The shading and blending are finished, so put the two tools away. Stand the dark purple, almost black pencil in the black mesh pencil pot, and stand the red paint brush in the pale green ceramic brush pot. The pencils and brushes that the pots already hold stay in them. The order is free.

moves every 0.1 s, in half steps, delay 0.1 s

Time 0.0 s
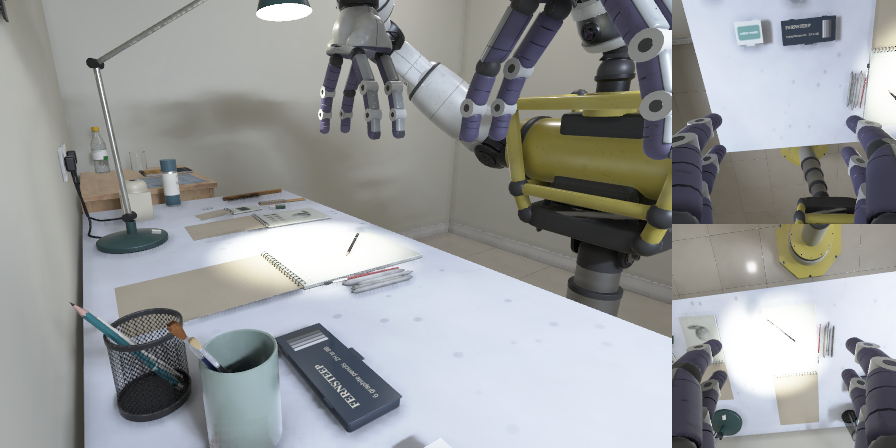C517 R513511475500600500544500410202t529383735i529616735m471616735r471384735e537449588 L568508369500600500456500590202t529617735i529383735m471383735r471617735e675444325

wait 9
R500502500t500501500i500499500m500499500r500501500
R498510498500494500500t500512500i500488500m500488500r500512500
R497522493500488500500
R496532491500484500500t500510499i500490499m500490499r500511499
R494536489500480500500t500506499i500490499m500490499r500510499
R494542489500476500500t500505500i500489500m500489500r500511500
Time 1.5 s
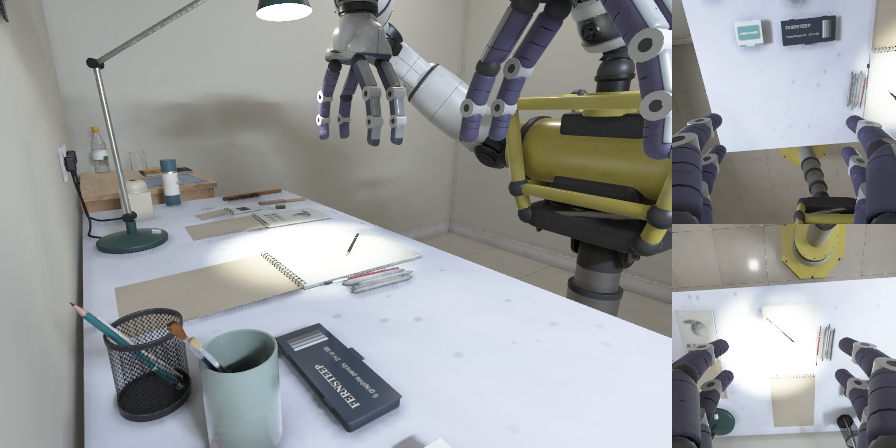C517 R513515474500600500551500414182t529396735i529604735m471604735r471397735e535451588 L568508369500600500456500590202t529617735i529383735m471383735r471617735e675444325

R494546489500476500500t500506500i500488500m500488500r500512500
R494548487500476500500t500508500i500488500m500488500r500512500
R494546487498476500500t500508500i500488500m500488500r500512500
R495546485498474500500t500508500i500488500m500488500r500512500
R493546486500474500500t500508500i500488500m500488500r500512500
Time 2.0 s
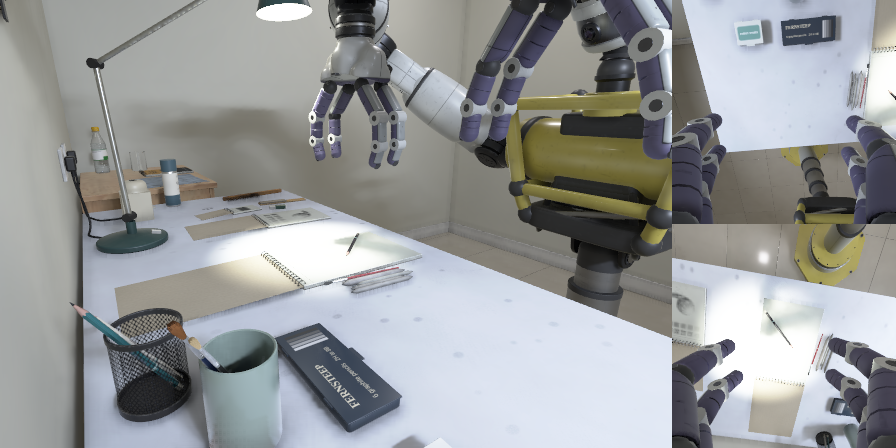C517 R511527471500600500569500428152t529408734i529585734m471585734r471415734e530457586 L568508369500600500456500590202t529617735i529383735m471383735r471617735e675444325

R494548487500476500500t500509500i500488500m500488500r500512500
R494548487500476502500t500510500i500488500m500488500r500512500e487520493
R492548488498476502500t500510500i500488500m500488500r500512500e487520495
R494548487498476500500t500510500i500488500m500488500r500512500
R494552487498476500500t500510500i500488500m500488500r500512500
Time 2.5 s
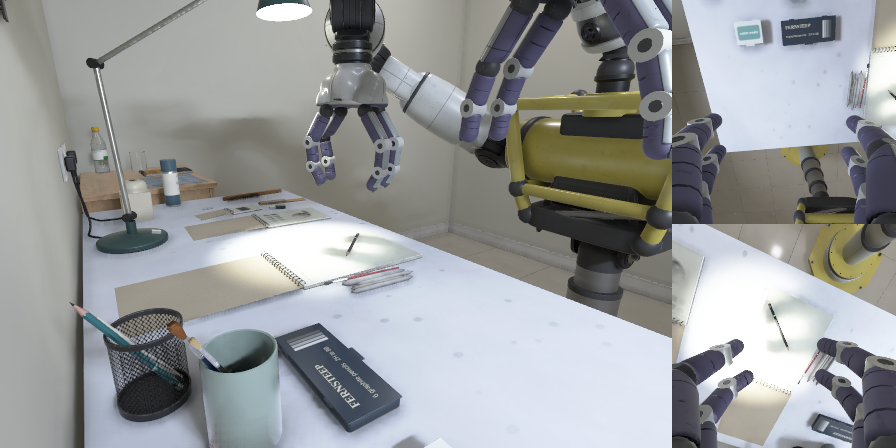C517 R509539467500600501585500447118t529423734i529566734m471566734r471434734e526464583 L568508369500600500456500590202t529617735i529383735m471383735r471617735e675444325

R494556487500474500500t500511500i500488500m500488500r500512500
R494562487500474500500t500512500i500488496m500488496r500512495
R493566486498478502500t500512500i500488489m500488489r500512488
R494564491498482502500t500512500i500488480m500488480r500513478
R495562493498484502500t500512497i500488481m500488481r500511482
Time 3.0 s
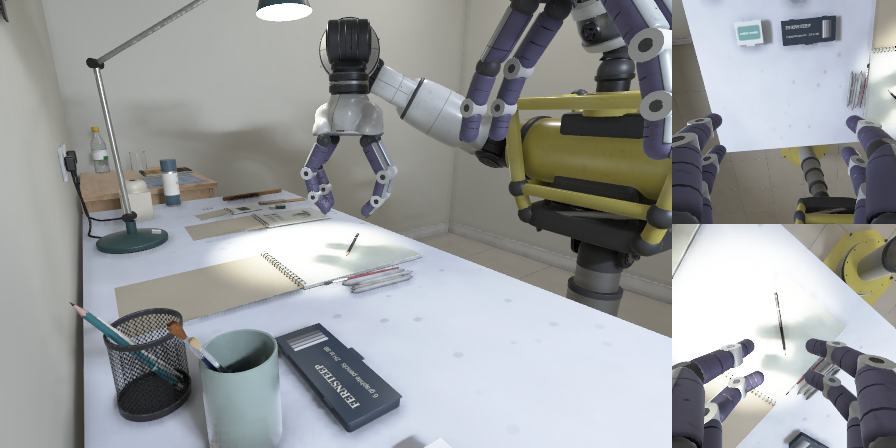C517 R508555463500600501595500468079t529441734i529546729m471546729r471455729e521472580 L568508369500600500455500590202t529617735i529383735m471383735r471617735e676444325

R499558494500488500500t500512489i500490488m500490488r500510489e491520496
R499552496500492500500t500511484i500490496m500490496r500510497
R498542498t500512481i500488499m500488499r500513500
R498536500498498502500t500510487i500494500m500494500r500505500
R500530500t500508494i500495500m500495500r500505500
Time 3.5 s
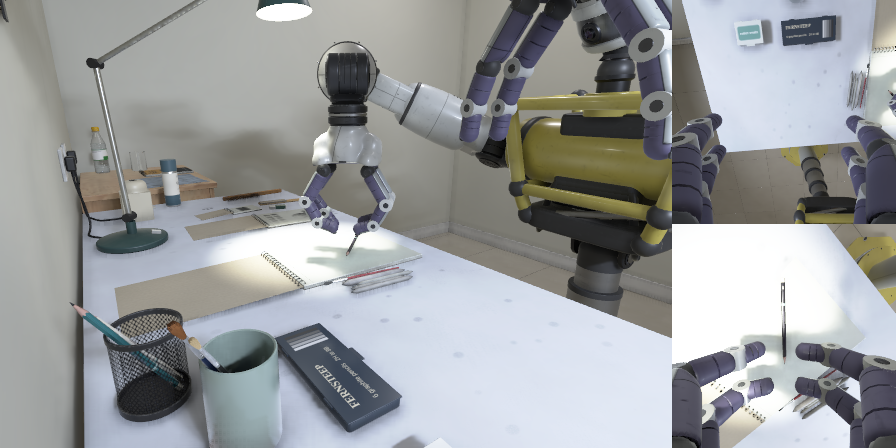C517 R507570462500600501597500478040t529462717i529527711m471527711r471473711e517478578 L568508369500600500455500590202t529617735i529383735m471383735r471617735e675444325

R502526500t500506498i500496500m500496500r500503500
R500516500500500500500t500506500i500497500m500497500
Rt500506500
Rt500506500
Rt500501500
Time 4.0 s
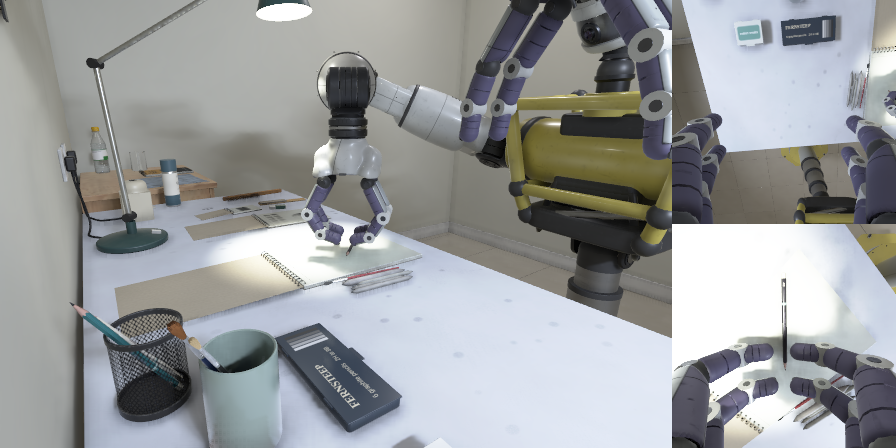C517 R507575462500600500598500478022t529474711i529522711m471522711r471479711e516481579 L568508369500600500455500590202t529617735i529383735m471383735r471617735e675444325

R500502500t500501498i500496498m500496498r500504498
R500514500500502500500t500501499i500498499m500498499r500502499
R502528500t500504499i500496498m500496498r500504498
R502534498500504500500t500500501i500502501m500502501r500498501
R502532498500504500500t500501501
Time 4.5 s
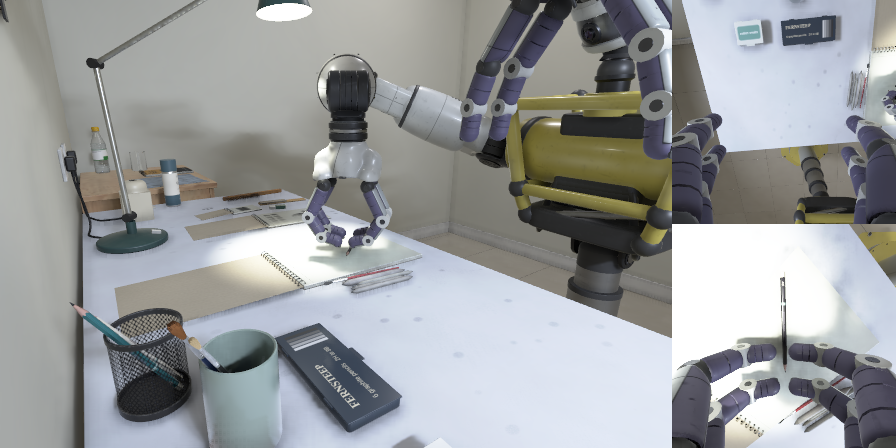C517 R507578462500600500597500477015t529478710i529519709m471519709r471481709e516482579 L568508369500600500456500590202t529617735i529383735m471383735r471617735e675444325

R502524500500504500500
R502520500
hold
hold
Rt500505501i500496501m500496501r500504501
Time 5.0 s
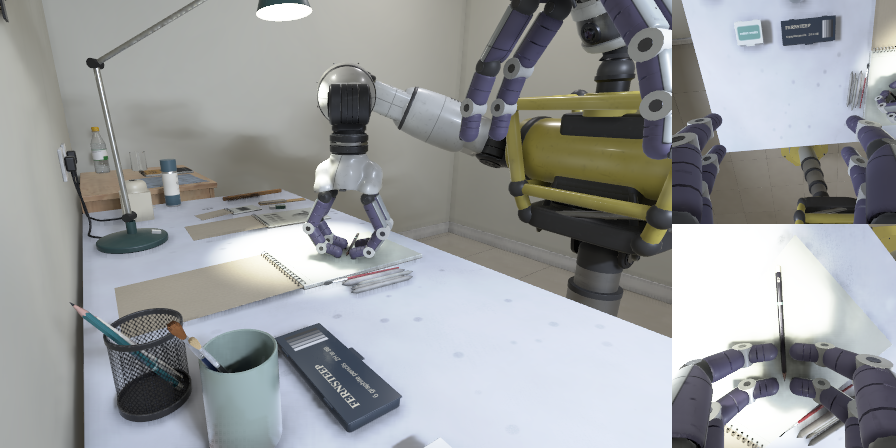C517 R507583462500600500597500475016t529479710i529521710m471521710r471479710e515484578 L568508369500600500456500590202t529617735i529383735m471383735r471617735e675444325

Rt500505500
Rt500505500i500495500m500495500r500505500
R500506500t500504500i500495500m500495500r500505500
Ri500495500m500495500r500505500
Rt500503500i500495500m500496500r500505500
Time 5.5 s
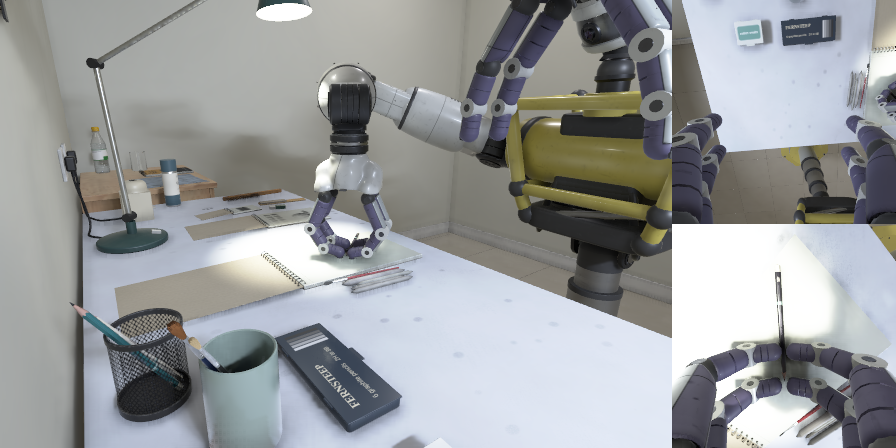C517 R507583461500600500597500475005t529485710i529515710m471515710r471485710e515484578 L568508369500600500455500590202t529617735i529383735m471383735r471617735e675444325

Rt500504500i500495500m500495500r500505500
Rt500499500i500499500m500499500r500501500
Rt500501498i500497498m500498498r500502498
Rm500497497
Rt500503499i500496498m500496498r500504498
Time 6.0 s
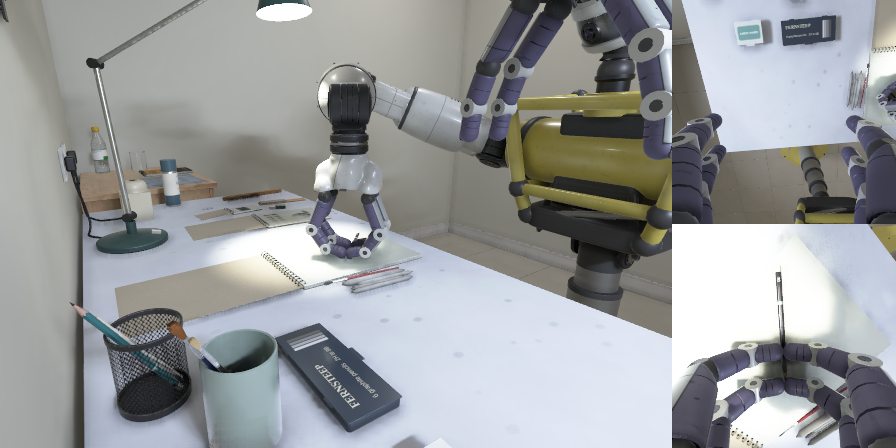C517 R508583461500600500597500475000t529487710i529512710m471512710r471489710e515484578 L568508369500600500456500590202t529617735i529383735m471383735r471617735e675444325

hold
hold
R500496500
R500488500
R500476500
R500468500
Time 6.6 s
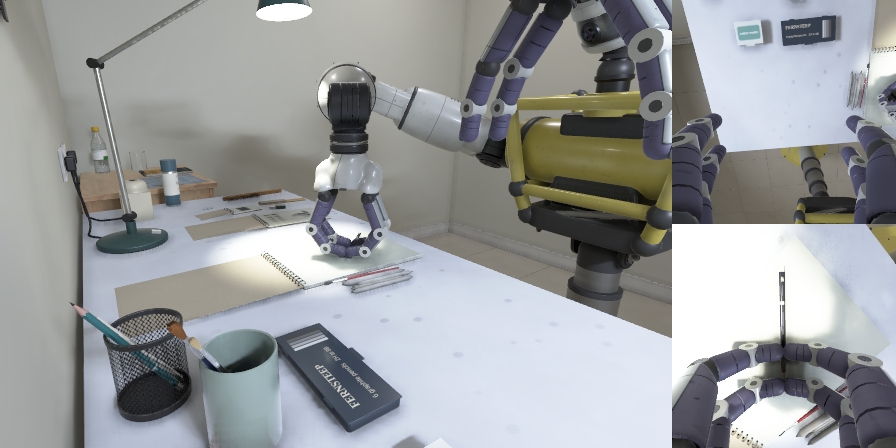C517 R507582462500600501597500475000t529488710i529512710m471511709r471489710e515484578 L568508369500600500456500590202t529617735i529383735m471383735r471617735e675444325

R498460498e508480502
R497456495e509478498
R496456491e508480491
R492464488e506484489
R494480491
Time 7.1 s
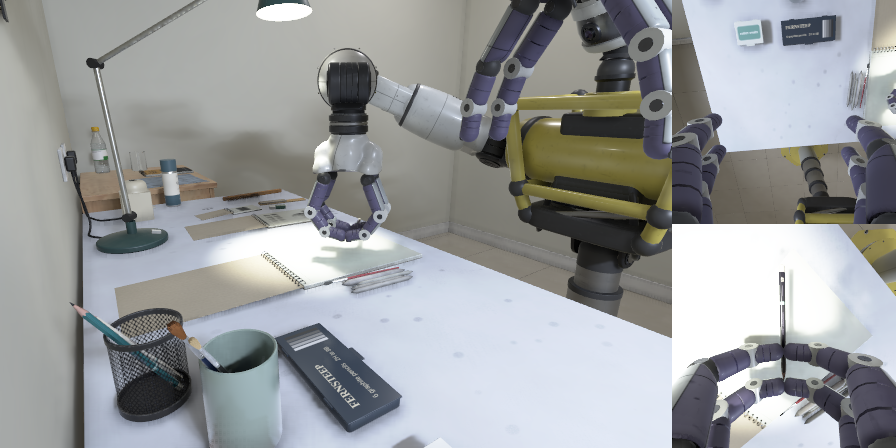C517 R507572461500600500597500475000t529488710i529512710m471511709r471489710e517479578 L568508369500600500455500590202t529617735i529383735m471383735r471617735e675444325

hold
hold
hold
R488488479491500502500
R474474458483502505500
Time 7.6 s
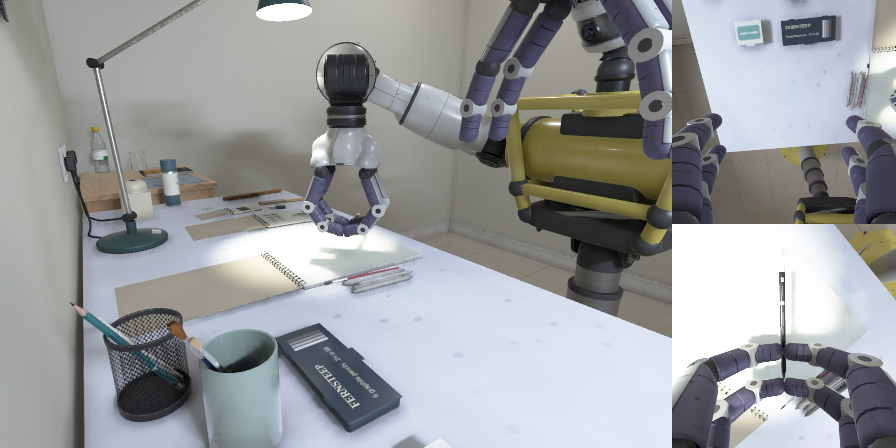C517 R506569459500600500597500475000t529488710i529512710m471511709r471489710e517478576 L568508369500600500456500590202t529617735i529383735m471383735r471617735e675444325

R463462440474502507500
R457458428470500508500
R450454421467500510500
R449454418465502511500
R449454418463502511500e496510509
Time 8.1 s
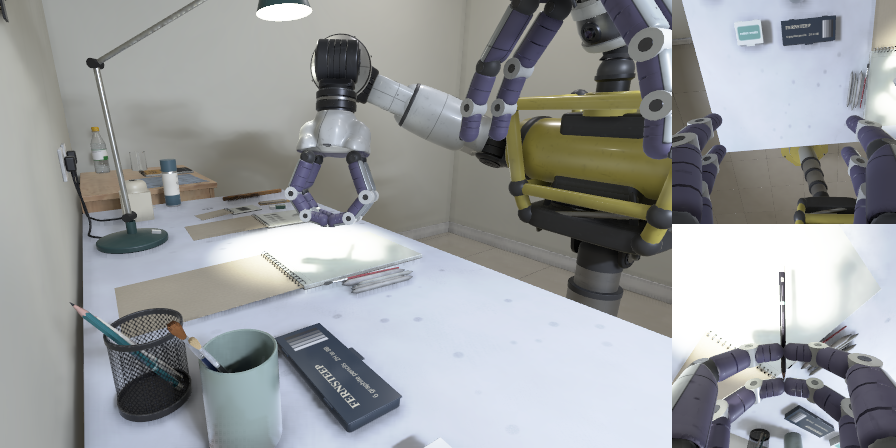C517 R496560443495598480597500474000t529488710i529512710m471511709r471489710e517479576 L568508369500600500456500590202t529617735i529383735m471383735r471617735e675444325

R449452418463502511500e496510509
R449452418463502511500e495514507
R451454419463502513500
R449454418463502513500
R449456420463502511500
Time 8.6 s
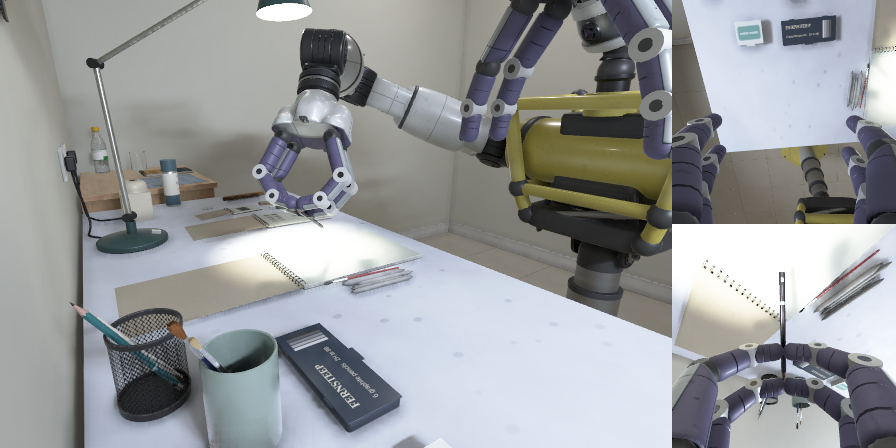C517 R483547420486587453596501473000t529488710i529512710m471511709r471489710e516482575 L568508369500600500456500590202t529617735i529383735m471383735r471617735e675444325

R447454418463502511500
R451456419463502513500
R449454417463502513500
R449454418461504513500e489528482
R447456418461504511500e492526480
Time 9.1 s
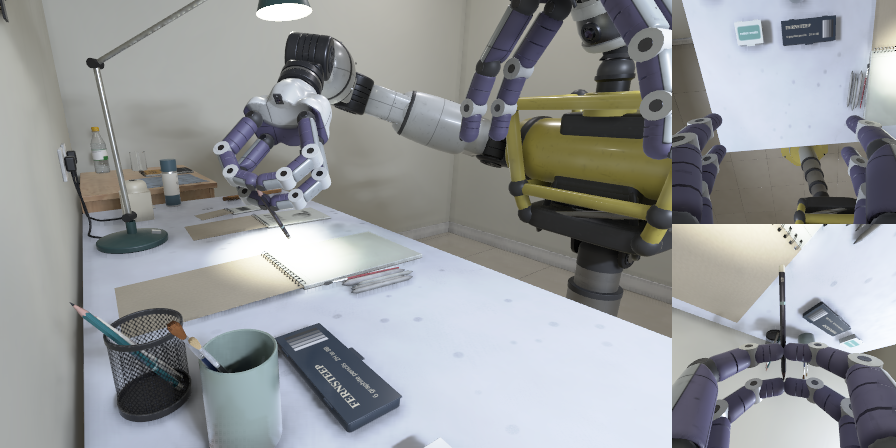C517 R469535397479569431596501472000t529488710i529512710m471511709r471489710e513489570 L568508369500600500456500590202t529617735i529383735m471383735r471617735e675444325

R451458419463502511500
R449458418463502513500
R447456416463504513500
R449458418463504513500
R447458416461504513500
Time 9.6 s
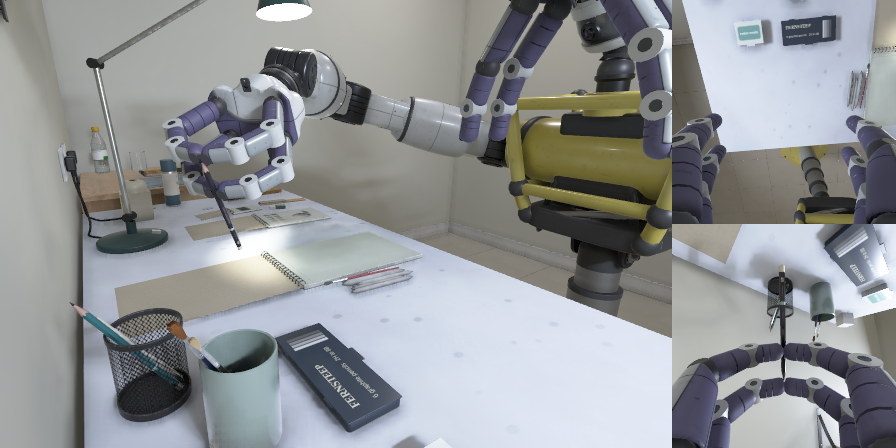C517 R456522375473544414596501470000t529488710i529512710m471511709r471489710e511498560 L568508369500600500456500590202t529617735i529383735m471383735r471617735e675444325

R447468418463504511500
R447474418463504511500
R451492427467504510500e505554432
R457510440472504509500
R467528463480504506500
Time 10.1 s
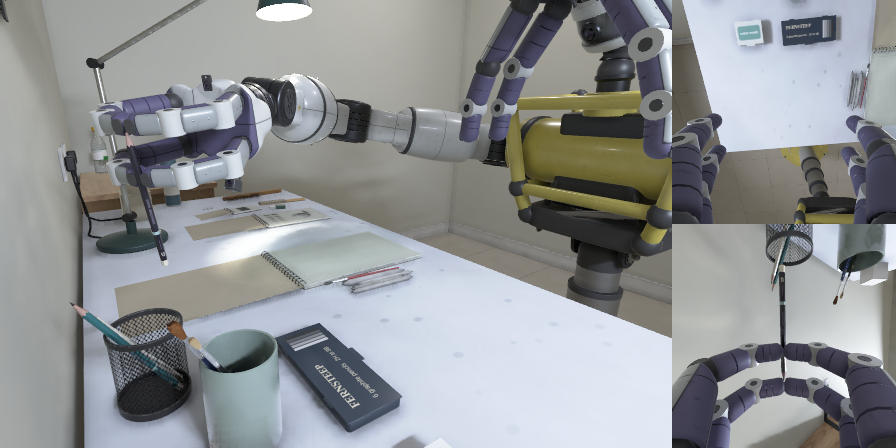C517 R444513353470515406595500470000t529488710i529512710m471511709r471489710e511511542 L568508369500600500456500590202t529617735i529383735m471383735r471617735e675444325

R475534481487504506500
R485522493
R493510496
hold
hold
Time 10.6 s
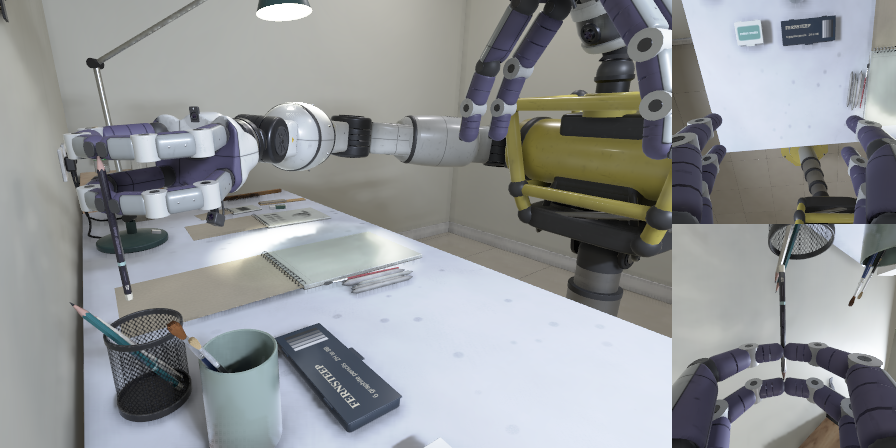C517 R439518348469505405595500469000t529488710i529512710m471511709r471489710e511520537 L568508369500600500456500590202t529617735i529383735m471383735r471617735e675444325

hold
R498500500
R498500500
R498500500
R498500500
hold
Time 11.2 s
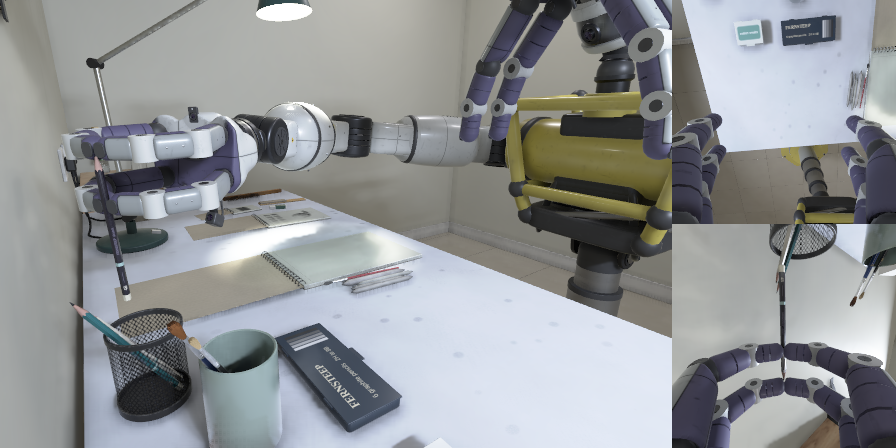C517 R439518348468505405595500468000t529488710i529512710m471511709r471489710e511520536 L568508369500600500456500590202t529617735i529383735m471383735r471617735e675444325

hold
hold
R502518498
R504536499e498534502
R502554500
R500562502
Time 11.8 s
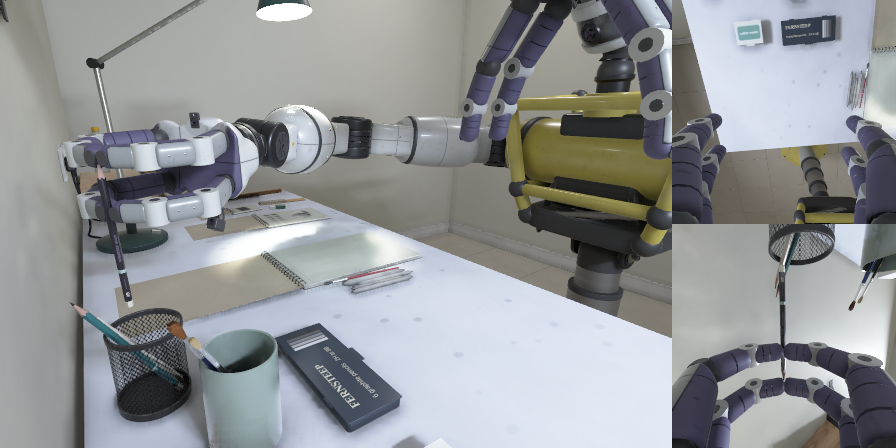C517 R440522348468505405595501468000t529488710i529512710m471511709r471489710e511523536 L568508369500600500456500590202t529617735i529383735m471383735r471617735e675444325

R504566503498500500500e499568506
R504564503e501564506
R501562504e500552502
R500554502e502540502
R500544502e502532502
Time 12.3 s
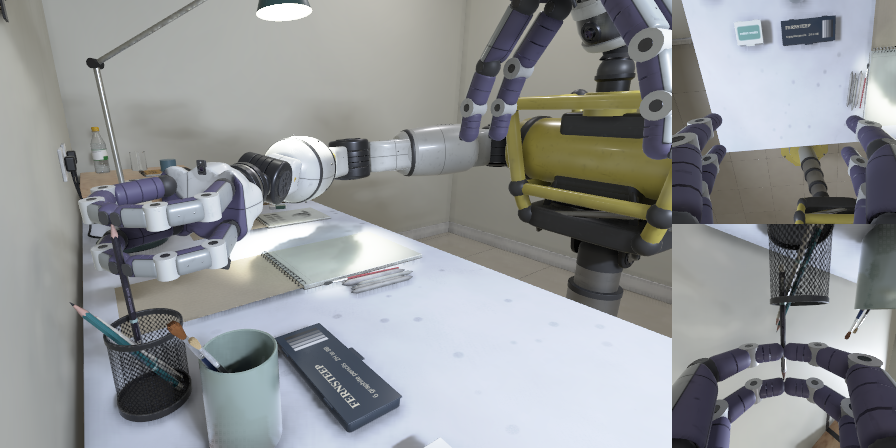C517 R440538348468505405595500468000t529488710i529512710m471511709r471489710e511538537 L568508369500600500456500590202t529617735i529383735m471383735r471617735e675444325

R502540502e502526502
R502530502e502522500
R500522500e502516500
Re502508500
R500506500e500504500
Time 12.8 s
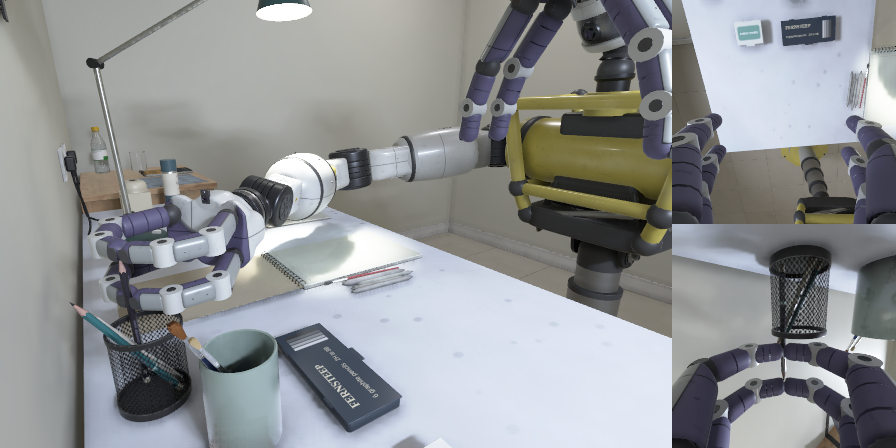C517 R440547349468505405595500468000t529488710i529512710m471511709r471489710e511544538 L568508369500600500456500590202t529617735i529383735m471383735r471617735e675444325

Re500498500
hold
hold
hold
R502502498
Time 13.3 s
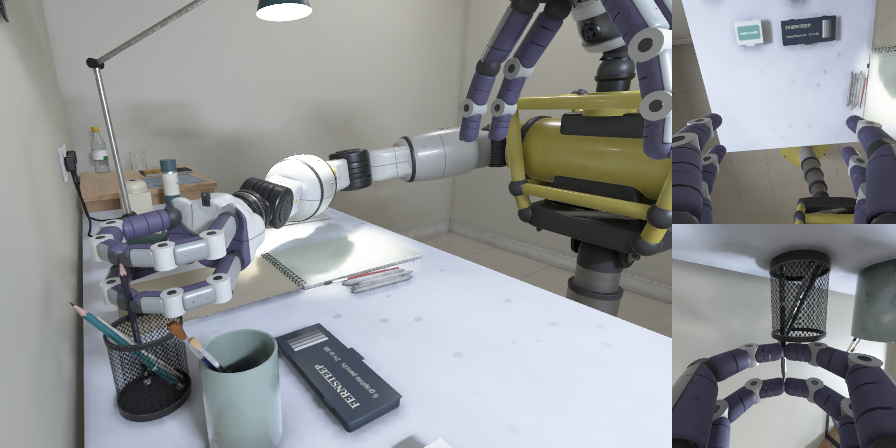C517 R440548349468505405595500468000t529487710i529512710m471511709r471489710e511545538 L568508369500600500456500590202t529617735i529383735m471383735r471617735e675444325

hold
hold
hold
Rt500501499i500498499m500498499r500502499
Rt500499500i500499500m500499500r500501500
Rt500498500i500502500m500502500r500498500
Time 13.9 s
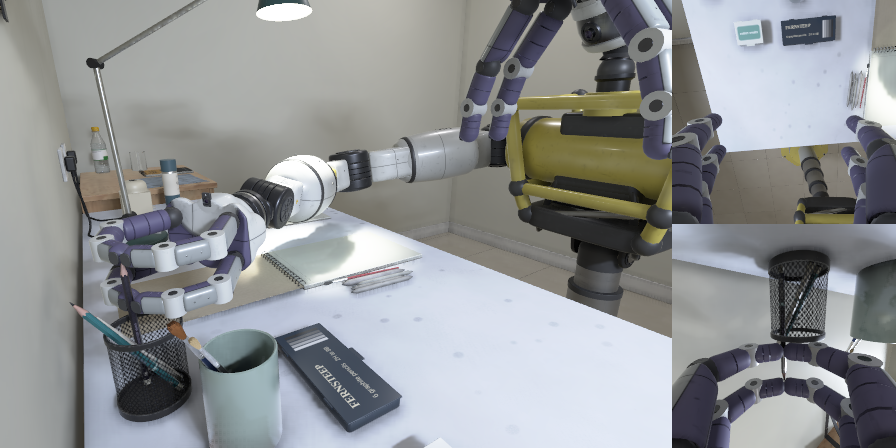C517 R440548349468505405595500468000t529487710i529512710m471511710r471489710e511546538 L568508369500600500456500590202t529617735i529383735m471383735r471617735e675444325

Rt500496500i500505500m500504500r500496500
Rt500493500i500509500m500508500r500491500
Rm500508500
hold
hold
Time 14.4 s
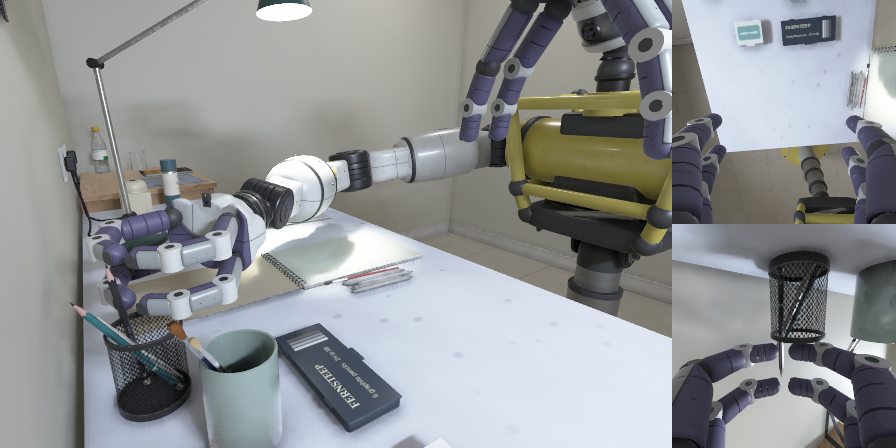C517 R440548349468505405595500468015t529480710i529520710m471519710r471480710e511546538 L568508369500600500455500590202t529617735i529383735m471383735r471617735e675444325

Rm500501500
Rm500500501
Rm500500501
hold
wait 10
R509494524e496528528 L489512512
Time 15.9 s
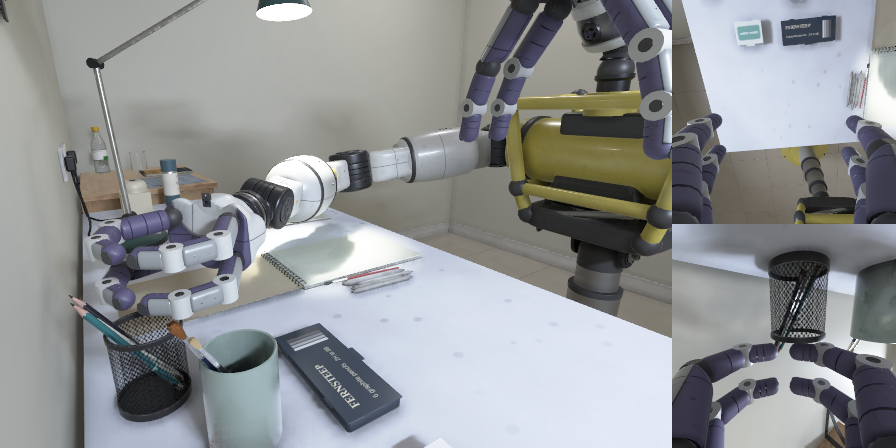C517 R440548349468505405595500468016t529479710i529521710m471521711r471480710e511546538 L568508369500600500456500590202t529617735i529383735m471383735r471617735e675444325

R516486552e493550556 L477526524498500500500
R519480579e492556582 L467536534496500497500
R523476590e491536598 L462540537495500497500
R523472598e490520604 L459544541
R517474601e491500606 L457546544496500499500
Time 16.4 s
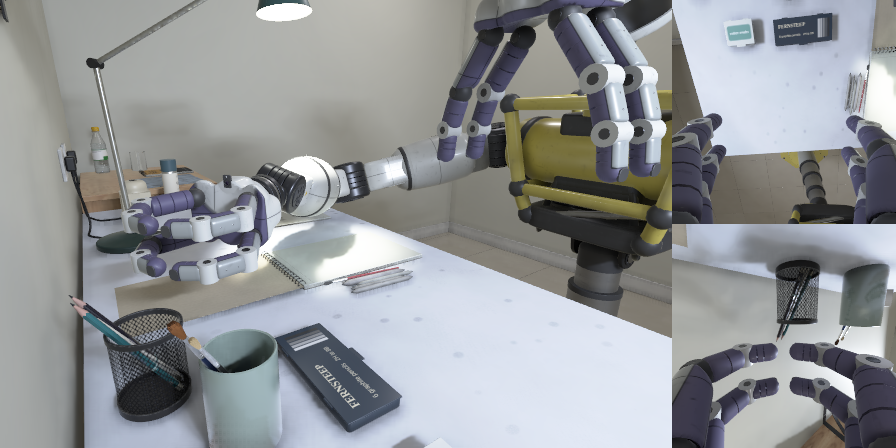C517 R444544366467506406594500467016t529479710i529521710m471521711r471479710e510557553 L561516376502600498455503589202t529617735i529383735m471383735r471617735e667444329

R512474602e491482608 L457550542496500499500
R508470604e493468609 L456550546496500501500
R506472603e495460609 L456550546496500501500
R502472600e499452608 L455548544496500499500
R502474600e503448607 L455550544496500499500
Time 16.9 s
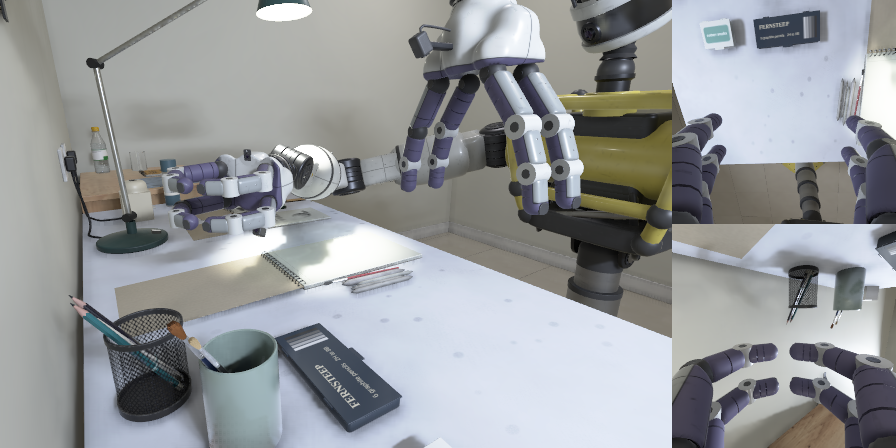C517 R446536393467505406594500467016t529479710i529521710m471521711r471479710e509558580 L549529388504600494455507589202t529617735i529383735m471383735r471617735e653445338

R502470602e508442606 L457550544
R505472597e512440602 L459550543496502501500
R502474592e515438597 L457556540496500501500
R502480580e517448581 L459558541496500501500
R503484566e515452566 L464558538
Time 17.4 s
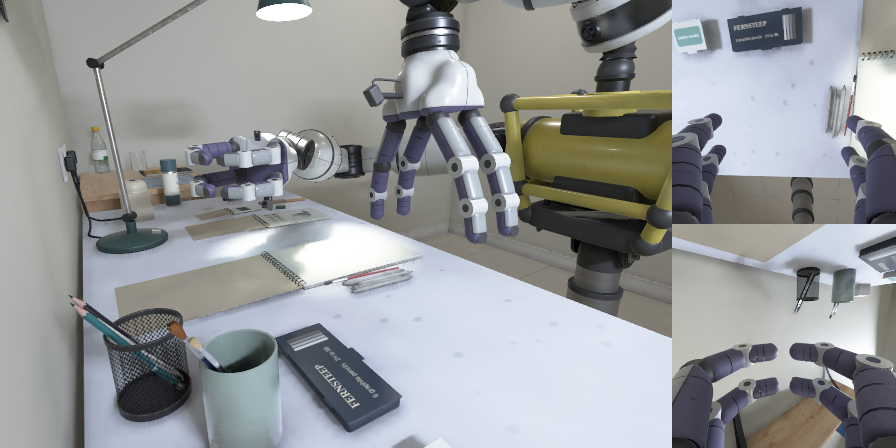C517 R446529419467504406594500467016t529479710i529521710m471521711r471479710e512548605 L538543399506599490455512588202t529617735i529383735m471383735r471617735e637449349

R504484552e513458549 L467560532498502502500
R502488539e512468541 L472562527498500502500
R502494519e505480517 L480558518
Re502490509 L487552514
L488548510
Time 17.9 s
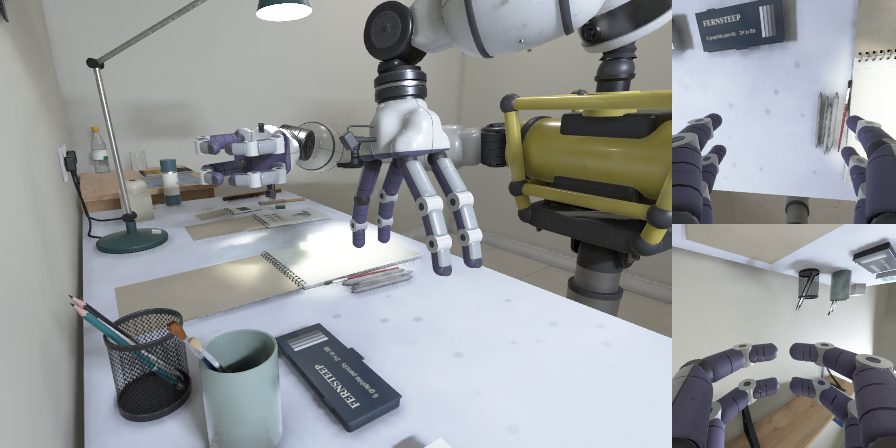C517 R447526429468505405595500468016t529479710i529521710m471521711r471479710e516540617 L531559406507599487455514588202t529617735i529383735m471383735r471617735e625455357

R500500500 L492542509500500502500
L497536505
L498530502
L498518500
hold
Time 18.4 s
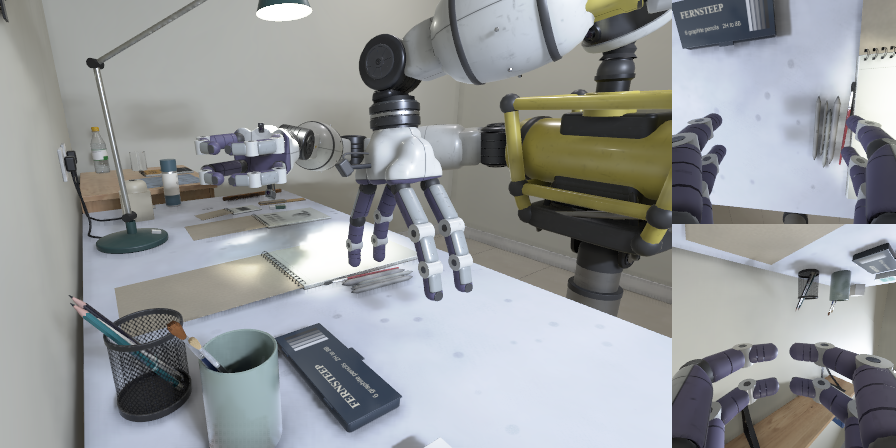C517 R447526429468505405595500468016t529479710i529521710m471521711r471479710e516540618 L529569408506599487455514588202t529617735i529383735m471383735r471617735e621459357

hold
hold
L500510500
L502520500
L502526500
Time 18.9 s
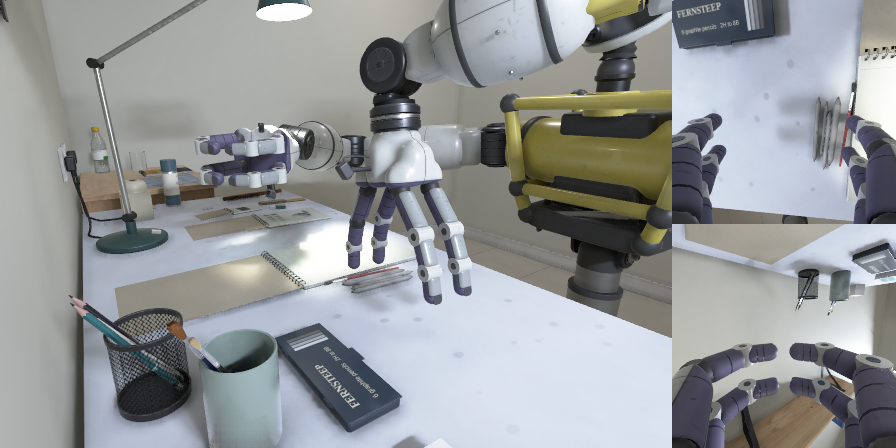C517 R447526429468505405595500468016t529479710i529521710m471521711r471479710e515540617 L529570408506599487455514588202t529617735i529383735m471383735r471617735e621460357

L502522500
L502518500e498502502
L500514500
hold
hold
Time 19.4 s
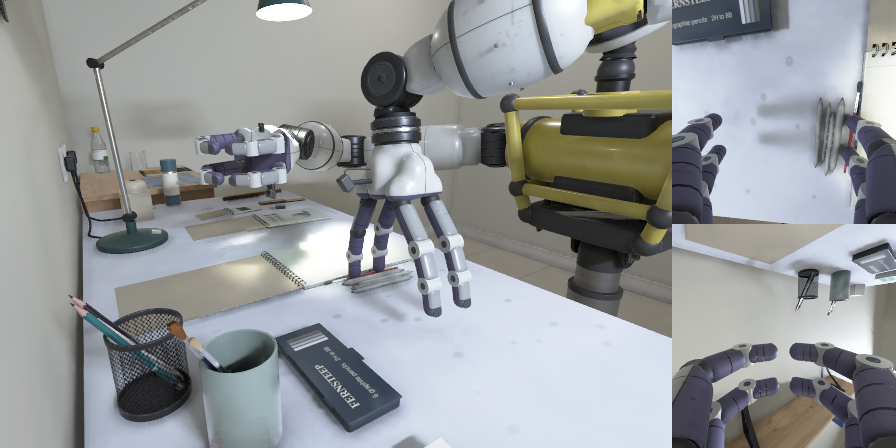C517 R447526429468505405595500468016t529479710i529521710m471521711r471479710e515540617 L529575408505599488455513588202t529617735i529383735m471383735r471617735e620461356

hold
hold
L517502507
L533502517
L550502526
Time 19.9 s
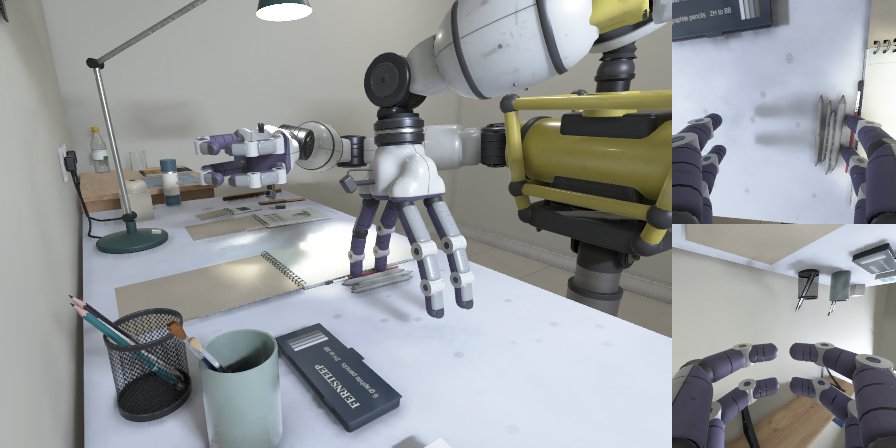C517 R447526429468505405595500468016t529479710i529521710m471521711r471479710e516540617 L531575409505599488454512588202t530617734i529383735m471383735r471617734e621461355

L559502530e518474504
L563502531e520472504
L569502534e520476504
L570502536e518478504
L571502534e515480505
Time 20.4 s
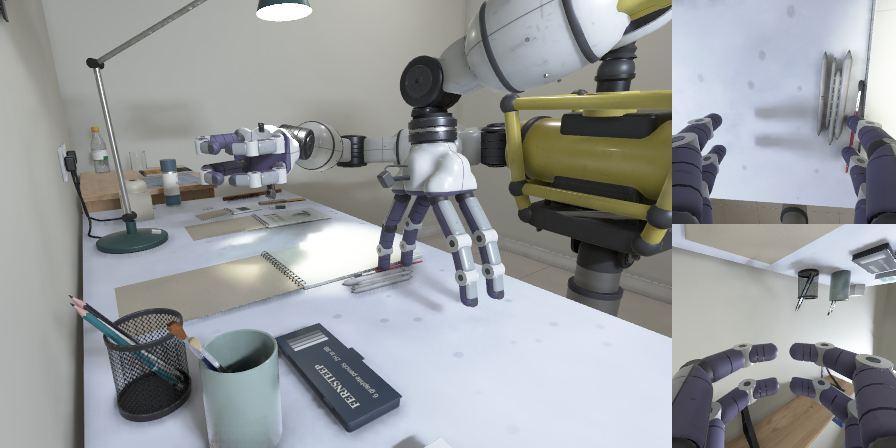C517 R447526429468505405595500468016t529479710i529521710m471521711r471479710e515540617 L547575417504599488454512588202t530617734i529383735m471383735r471618734e628454354

L571502534e515478507
L573502535r500498501e515480507
L570502536t500499501e513482509
L565502531499504496500e511484508
L553502511499514494500
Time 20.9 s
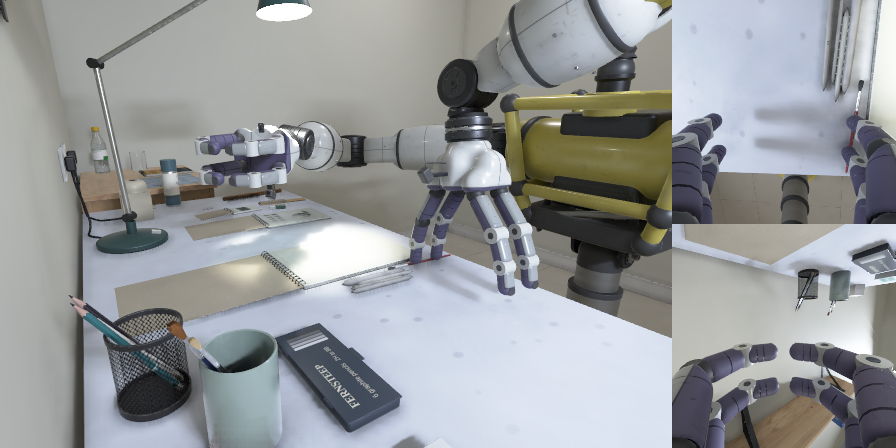C517 R447526429468505405595500468016t529479710i529521710m471521711r471479710e515540617 L566575426503599488454512588202t530617735i529383735m471383735r471617734e634447354

L538502485499524494500t499498500
L514502462499532496500
L496502450497536495500
L484502448497536495500
L483502450496534497500e509520467
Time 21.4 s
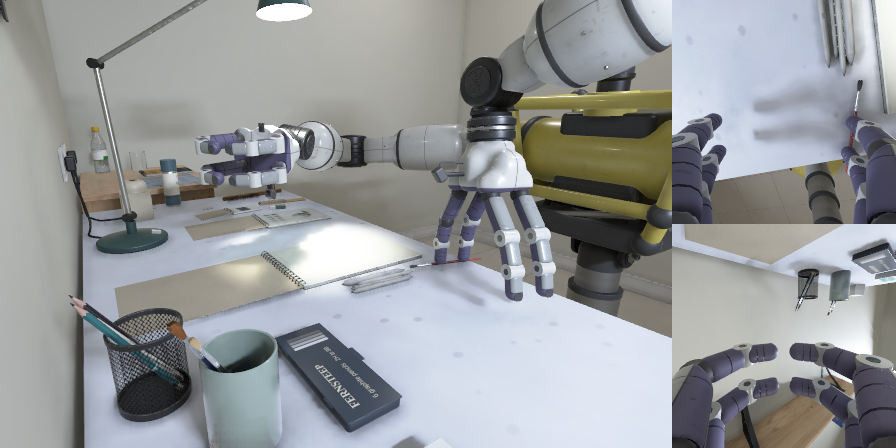C517 R447526429468505405595500468016t529479710i529521710m471521711r471479710e515540617 L571575420501599487478513597202t529617734i529383735m471383735r471617735e639448346

L485502454496532497500e509516473
L486502458496530499500t500499501e509514477
L487502465496526499500e506512481
L489502471496522499500t501498501e505510485
L490502478496518501500
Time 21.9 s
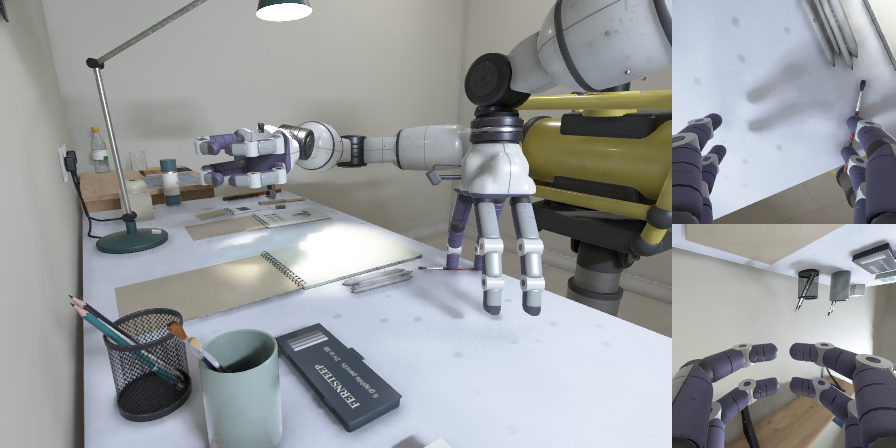C517 R447526429468505405595500468016t529479710i529521710m471521711r471479710e515540617 L568575409499599488506512599202t529617735i529383735m471383735r471616735e643454336

L493502484496514501500r500500499
L496496489
L496486497496502499500
L498474502t500499500r500501500
L500466502t500501499
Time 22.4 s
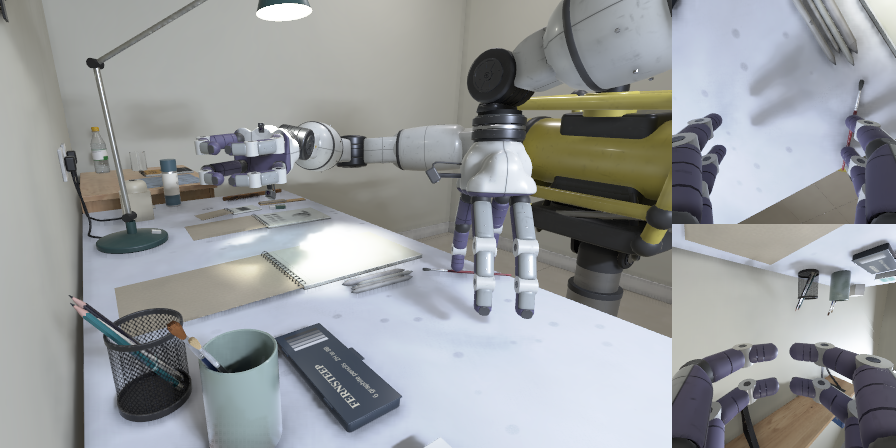C517 R447526429468505405595500468016t529479710i529521710m471521711r471479710e515540617 L566573407497599487515513598202t530615735i529383735m471383735r471616734e644456334

L500476500
L498492500
hold
hold
L498500508t500493500i500506500m500506500r500493500
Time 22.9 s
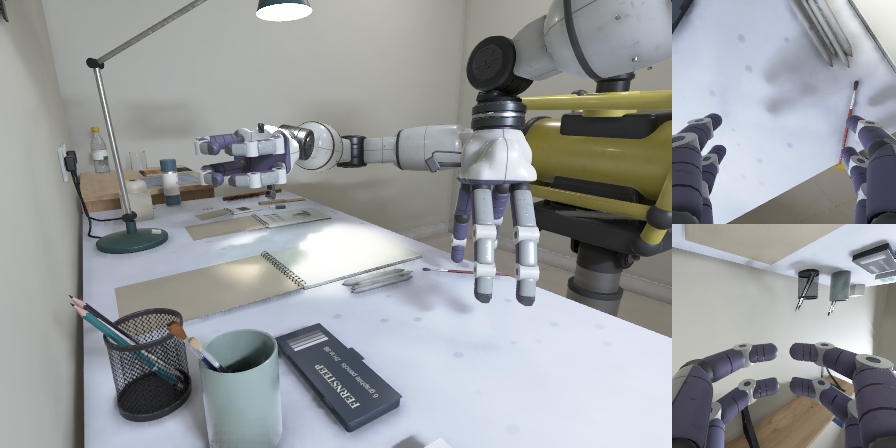C517 R447526429468505405595500468016t529479710i529521710m471521711r471479710e515540617 L566569407497599486515514598202t530617734i529383735m471383735r471617734e645454334

L493502515502500500500t500487500i500512500m500512500r500487500
L489504522t500488500i500511500m500511500r500488500e487498512
L489504524504500499500t500492500i500511500m500511500r500488500e485500513
L488504528504502499500t500495500i500511500m500511500r500488500
L488504530504502499500t500495500i500511500m500511500r500488500
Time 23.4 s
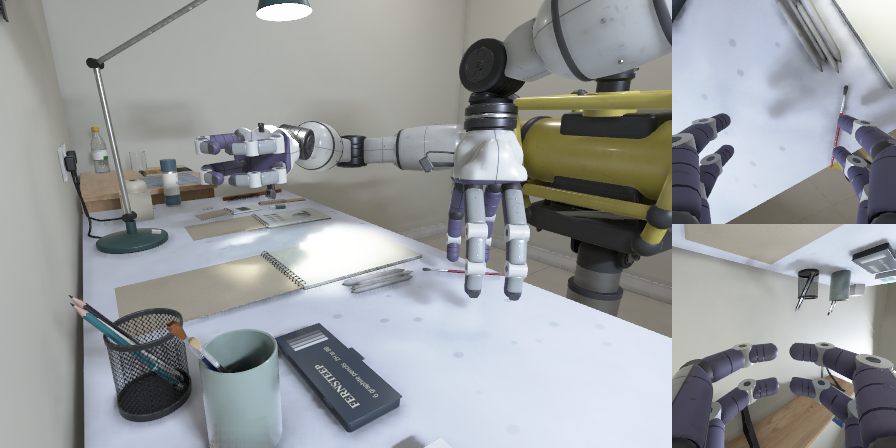C517 R447526429468505405595500468016t529479710i529521710m471521711r471479710e515540617 L564570412498599488515512598176t530601735i529400735m471400735r471599735e642454337

L486504532504500501500t500494500i500511500m500511500r500488500
L485504534504500501500t500493500i500511500m500511500r500488500
L487506532506502499500t500492500i500511500m500511500r500488500
L486506532t500492500i500511500m500511500r500488500
L486504532504500501500t500491500i500511500m500511500r500488500e485502515
